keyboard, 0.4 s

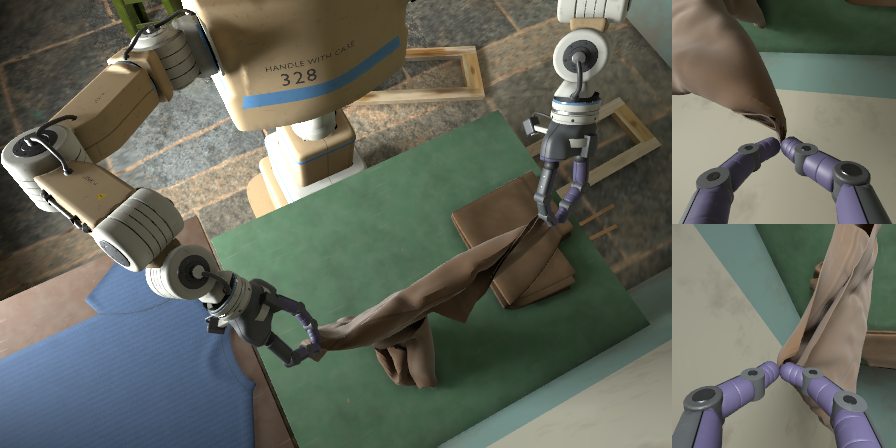R -27 707 59, 66 70 -29, 3 35 93, 0, tips 0 -12 145, 0 4 145. L 350 654 242, 8 71 -70, 91 23 34, 0, tips 0 6 147, 0 -11 148. Base. Camera 1159, 1 94 33, 100 -1 0

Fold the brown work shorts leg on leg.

R> r36 L> d1 r37
